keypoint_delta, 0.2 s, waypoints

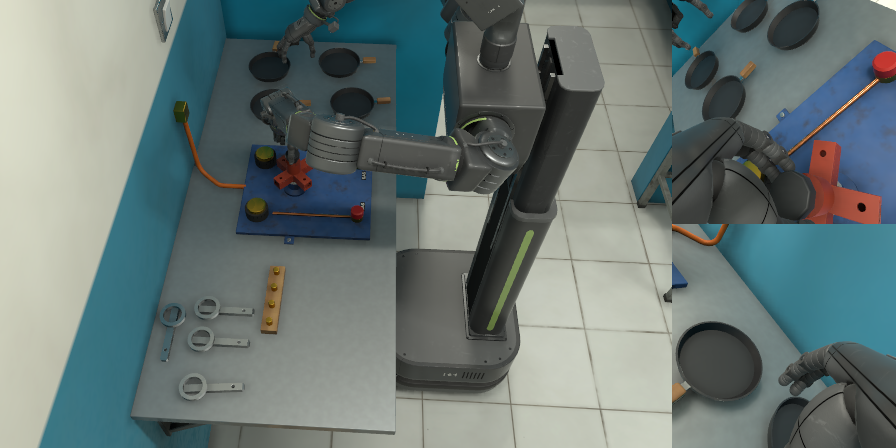R -106 1162 1443, 0 100 0, -98 0 -21, 68, tips 13 -1 105, 20 80 105, 5 80 105, -8 34 55, -18 33 50. L -107 1150 1057, -1 96 -29, -2 -29 -96, 39, tips 13 -14 104, 20 -65 105, 5 -65 105, -9 -35 51, -18 -34 46. Base. Camera 1279, 0 81 59, 100 0 0

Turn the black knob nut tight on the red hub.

R500500500496500499505500501t500500500i500500500m500500500r500500500l500500500 L483499495569500515504502507t499500500i500500500m500500500r500502503l500501502 B500500500
